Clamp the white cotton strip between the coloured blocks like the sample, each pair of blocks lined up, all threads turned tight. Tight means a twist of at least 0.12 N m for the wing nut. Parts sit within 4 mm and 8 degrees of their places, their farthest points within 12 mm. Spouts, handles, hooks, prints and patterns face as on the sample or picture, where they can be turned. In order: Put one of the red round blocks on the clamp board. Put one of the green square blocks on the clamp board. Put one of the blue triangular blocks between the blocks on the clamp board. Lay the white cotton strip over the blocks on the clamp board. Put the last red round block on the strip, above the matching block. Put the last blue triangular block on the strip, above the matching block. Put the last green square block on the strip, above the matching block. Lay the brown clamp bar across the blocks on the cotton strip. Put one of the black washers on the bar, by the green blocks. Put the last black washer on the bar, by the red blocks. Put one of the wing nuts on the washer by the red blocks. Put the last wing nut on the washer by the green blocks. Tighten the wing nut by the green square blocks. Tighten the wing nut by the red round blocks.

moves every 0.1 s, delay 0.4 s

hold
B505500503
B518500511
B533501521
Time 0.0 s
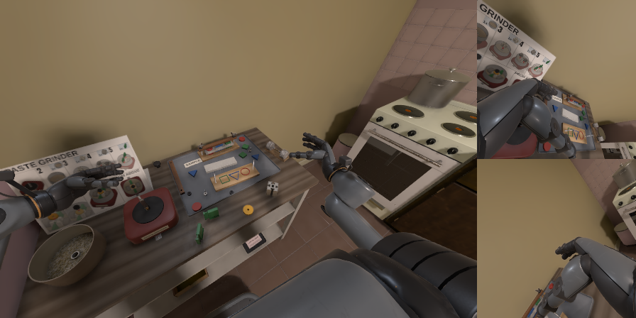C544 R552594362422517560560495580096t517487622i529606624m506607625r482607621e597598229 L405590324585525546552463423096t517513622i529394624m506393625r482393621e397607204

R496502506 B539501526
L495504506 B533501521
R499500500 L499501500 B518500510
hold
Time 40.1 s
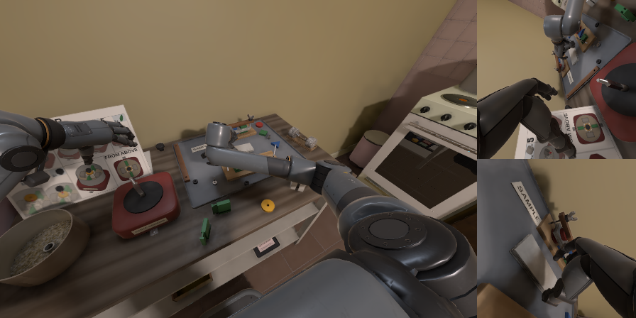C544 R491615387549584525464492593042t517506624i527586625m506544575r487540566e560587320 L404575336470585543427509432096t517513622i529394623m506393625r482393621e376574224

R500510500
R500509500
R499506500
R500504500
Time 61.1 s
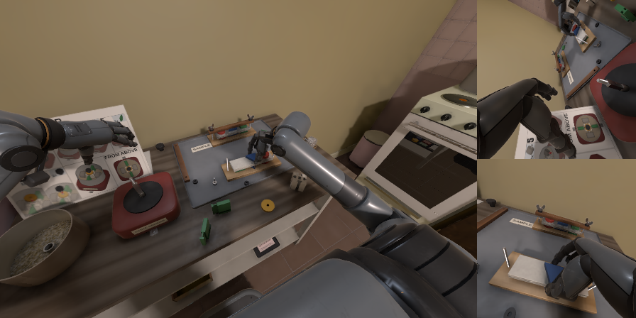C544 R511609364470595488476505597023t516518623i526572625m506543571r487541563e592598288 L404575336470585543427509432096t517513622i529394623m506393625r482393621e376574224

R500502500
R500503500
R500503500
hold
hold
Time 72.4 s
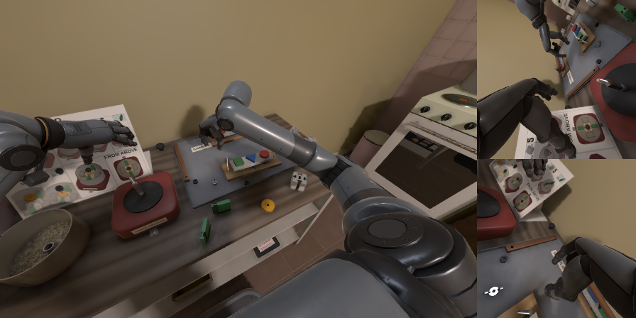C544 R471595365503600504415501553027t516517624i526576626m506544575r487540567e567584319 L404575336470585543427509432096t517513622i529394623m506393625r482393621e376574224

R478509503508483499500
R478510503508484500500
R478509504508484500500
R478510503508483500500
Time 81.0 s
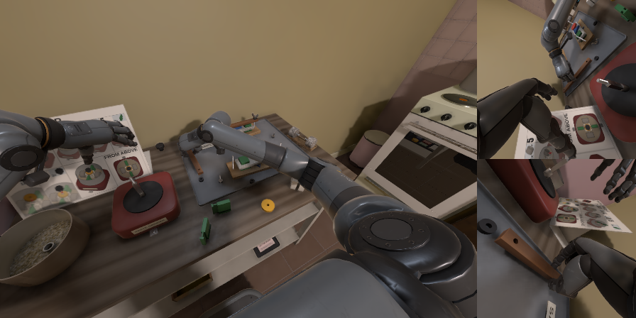C544 R444614376476588540405489470007t515529623i525560625m506544570r487540562e553586322 L404575336470585543427509432096t517513622i529394623m506393625r482393621e376574224

R526483496500518500500m500500497
R527488496500518500500r500501499
R527492496500518500500
R527494497500519500500
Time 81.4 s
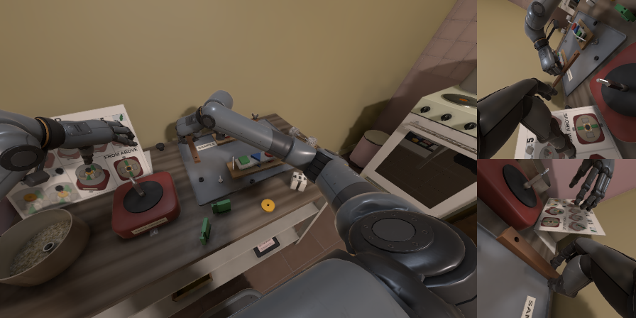C544 R448596375480588543403488479007t516529623i525560625m506544567r487541559e557581324 L404575336470585543427509432096t517513622i529394623m506393625r482393621e376574224

R526496496500518499500
R526497496500518499500
R526497497500518500500
R527498497500518500500
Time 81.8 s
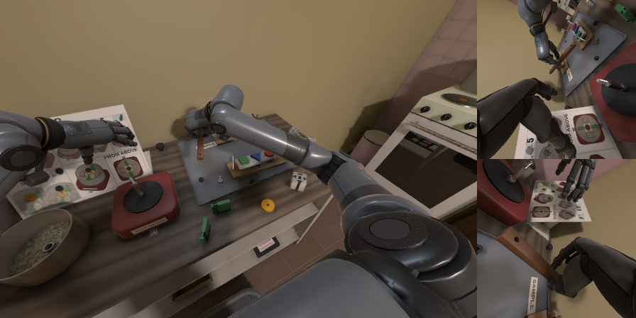C544 R461590374492588546401488506007t516529623i525560625m506544564r487542557e566582321 L404575336470585543427509432096t517513622i529394623m506393625r482393621e376574224

R527499496500518500500
R527500496500518499500
R527500497499518499500
R526501497499519500500
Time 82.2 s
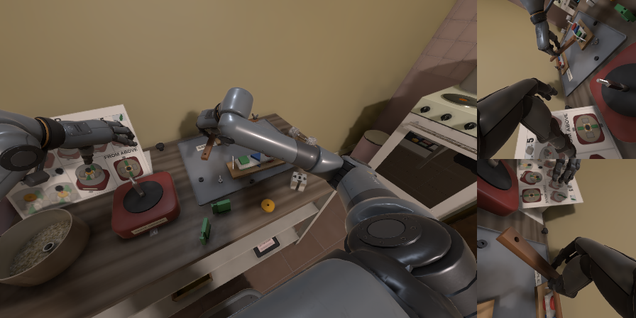C544 R473588372505588547406488533007t516529623i525560625m506544564r487542557e572583318 L404575336470585543427509432096t517513622i529394623m506393625r482393621e376574224

R526502497500519500500
R527503497500518499500
R527503497500518499500
R527503497500518499500
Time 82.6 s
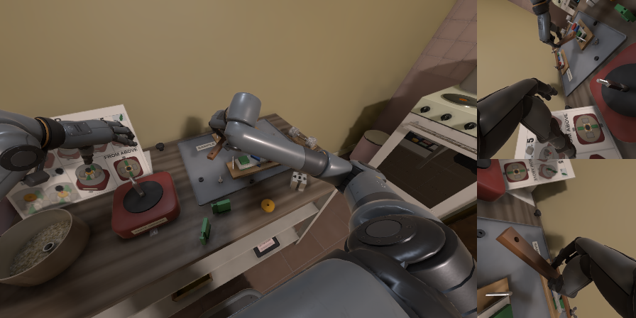C544 R485588371518588543419488557007t516529623i525560625m506544564r487542557e576584315 L404575336470585543427509432096t517513622i529394623m506393625r482393621e376574224

R527504497500518500500
R527506497500518500500e506500495
R525507497500517499500e506500496
R523508498499515499500e504502496
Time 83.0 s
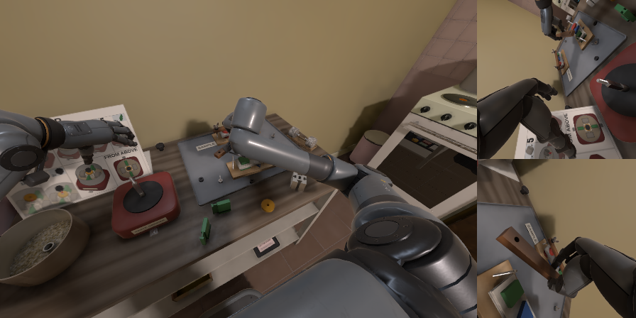C544 R498589370529588536438488578007t516529623i525560625m506544564r487542557e579585313 L404575336470585543427509432096t517513622i529394623m506393625r482393621e376574224

R517510499499512500500e503503495
R509512499500506500500
R503510499500502499500
hold
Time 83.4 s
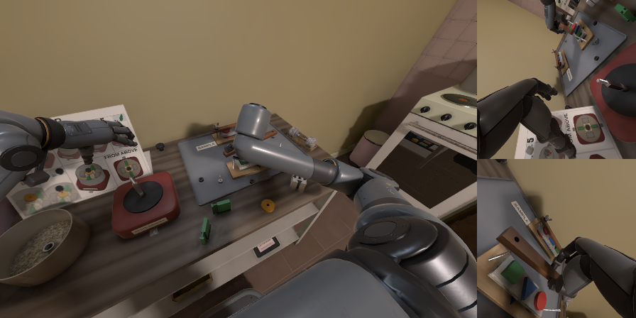C544 R510592368538588528461488591007t516529623i525560625m506544564r487542557e582586310 L404575336470585543427509432096t517513622i529394623m506393625r482393621e376574224

R499501500t504512497i499487495m500501499r500501500
hold
hold
R500500500501504501500
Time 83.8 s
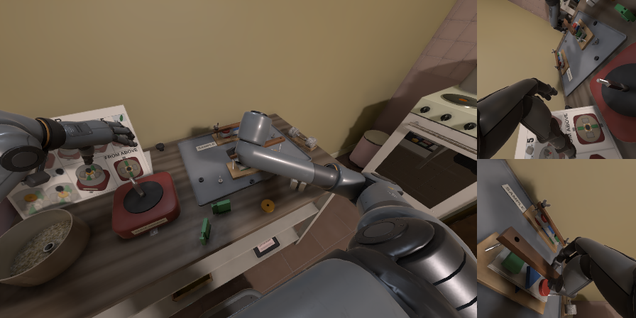C544 R515597367541589522472489595007t516529623i525560625m506544564r487542557e583588308 L404575336470585543427509432096t517513622i529394623m506393625r482393621e376574224

R499501501501508501500
R499501501501506501500
hold
hold
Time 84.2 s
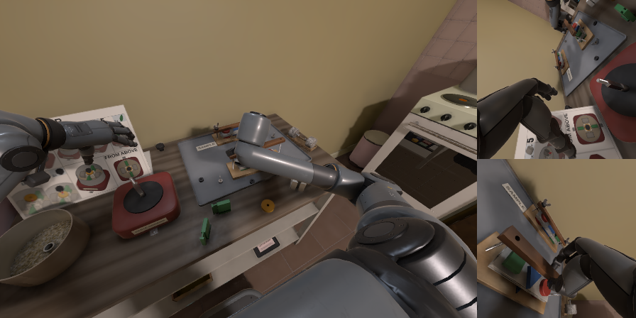C544 R515597368541588522472489595007t517529623i525560625m506545563r486543557e583588308 L404575336470585543427509432096t517513622i529394623m506393625r482393621e376574224

hold
hold
R500501500499499499500
R501502500498498498500
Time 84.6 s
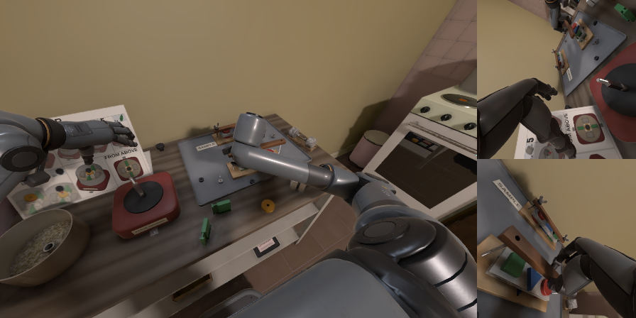C544 R514598368541589520480487597007t517529623i525560625m506545563r486543557e581589309 L404575336470585543427509432096t517513622i529394623m506393625r482393621e376574224

R501503500
R500503500
R500503500
hold
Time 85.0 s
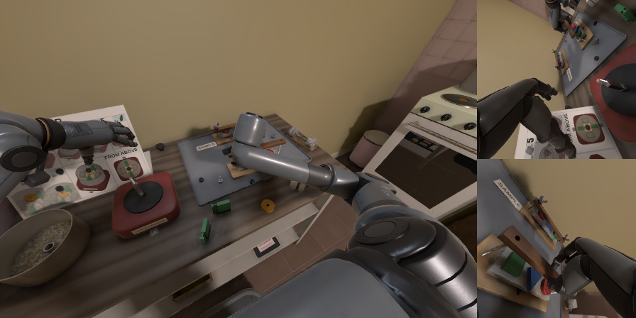C544 R514598368542589520479488597007t517529623i525560625m506545563r486543557e581589309 L404575336470585543427509432096t517513622i529394623m506393625r482393621e376574224

hold
hold
R500502500
R499505500
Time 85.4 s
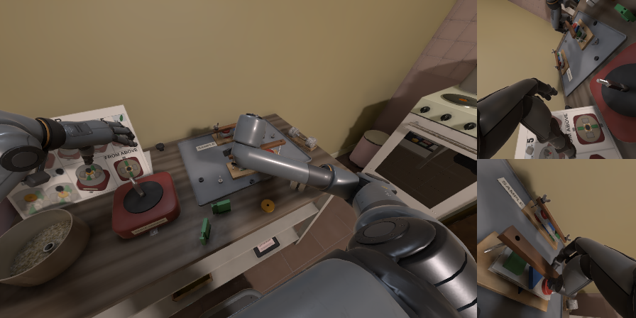C544 R515599368543588520478489597007t517529623i525560625m506545563r486543557e581589309 L404575336470585543427509432096t517513622i529394623m506393625r482393621e376574224

R499507499
R500508499
R500508500
R500509500
R500509500
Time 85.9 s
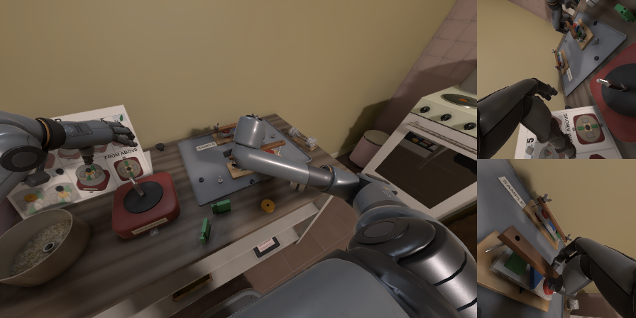C544 R515601368543588520478489597007t517529623i525560625m506545563r486543557e581589308 L404575336470585543427509432096t517513622i529394623m506393625r482393621e376574224

R500507500
R500505500
R500503500
hold
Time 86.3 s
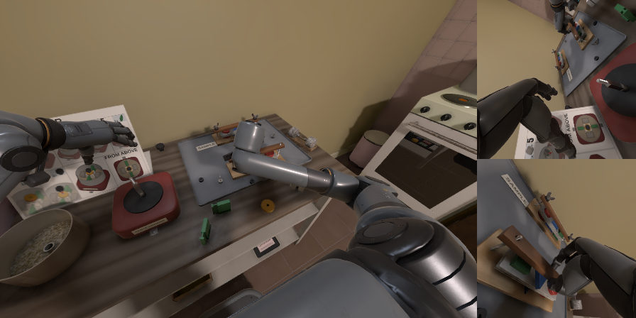C544 R514604368543588520478489597007t517529623i525560625m506545563r486543557e582590307 L404575336470585543427509432096t517513622i529394623m506393625r482393621e376574224

hold
Rt502506499i500494498
Rt500501500i500499500
Rt500499500i500501500
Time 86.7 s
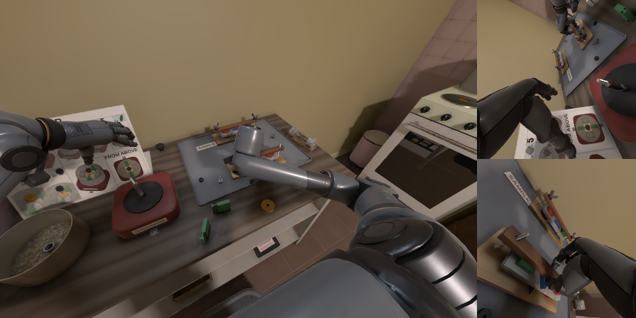C544 R514607368543588520478489597007t517529623i525560625m506545563r486543557e582591306 L404575336470585543427509432096t517513622i529394623m506393625r482393621e376574224

Rt500499500i500502500
Rt500498500i500502500
Rt500497500i500503500
Rt500496500
Rt501496500
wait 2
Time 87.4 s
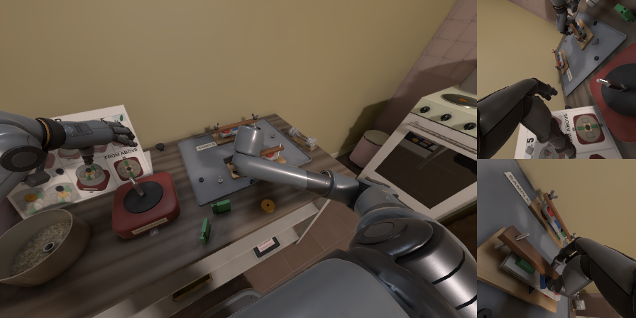C544 R514607368543588520478489597011t516527623i525563625m506545563r486543557e582591306 L404575336470585543427509432096t517513622i529394623m506393625r482393621e376574224

R501498500
R501492500t501499500
R500485500t500501500i500502500m500499503r500499502
R499479500t499503500i500503500m500500506r500499505
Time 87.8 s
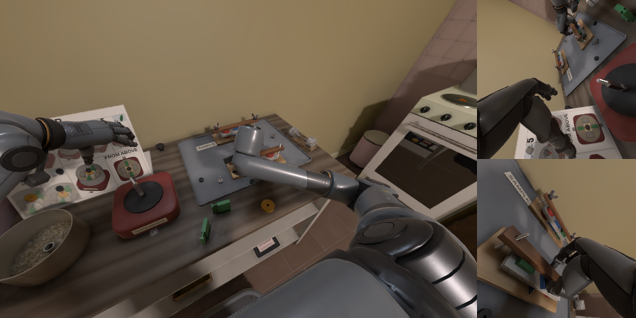C544 R514607368543588520478489597016t517523623i525565625m506545563r486543557e582591306 L404575336470585543427509432096t517513622i529394623m506393625r482393621e376574224

R499480499m500500506r500499505
R500484499m500500506r500499505
R500491500m500500505r500499505
Rm500499505r500499504
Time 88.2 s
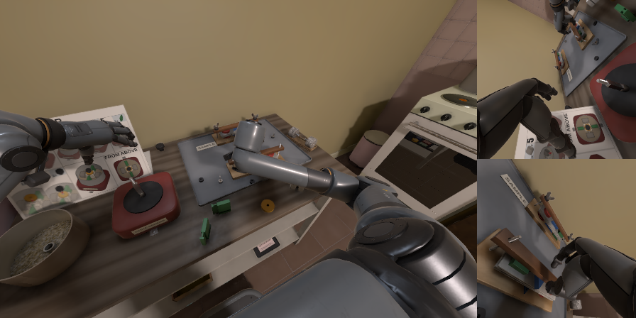C544 R514602368542588520478489597016t517523623i525566625m506544565r487542558e582590307 L404575336470585543427509432096t517513622i529394623m506393625r482393621e376574224

Rr500499503
hold
hold
Rt500499500i500502500
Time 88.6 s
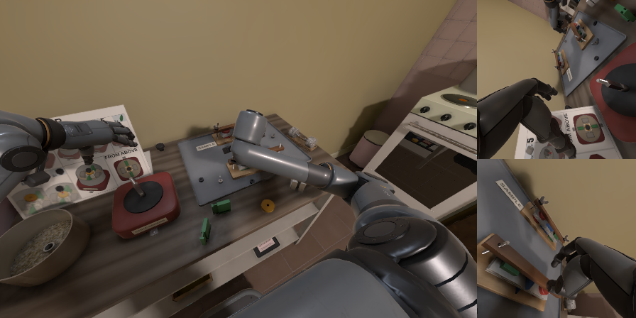C544 R514596368543588520478489597014t516525623i525568625m506544573r487541565e580589309 L404575336470585543427509432096t517513622i529394623m506393625r482393621e376574224

Rt500491502i501511502
Rt500478502i502524502
Rt501469499i503531499
Rt501471497i503525497
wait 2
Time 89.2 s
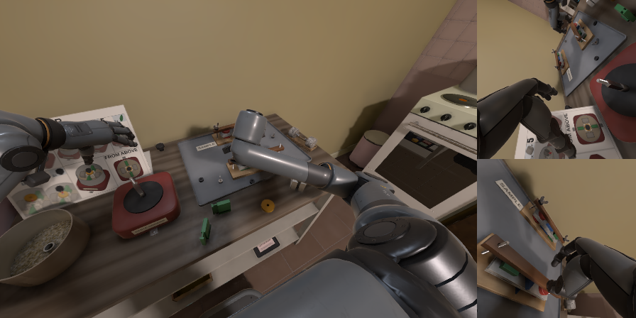C544 R514596368543588520478489597018t516523624i526571626m506544575r487540567e580589309 L404575336470585543427509432096t517513622i529394623m506393625r482393621e376574224

Ri500502499
hold
hold
hold
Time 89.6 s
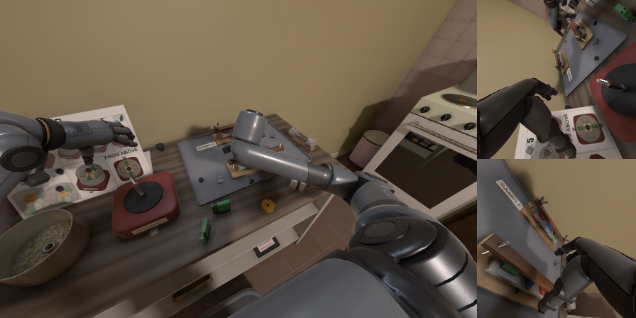C544 R514596368543588520478489597067t517490623i529603624m506544575r487540567e580589309 L404575336470585543427509432096t517513622i529394623m506393625r482393621e376574224

hold
hold
hold
hold
hold
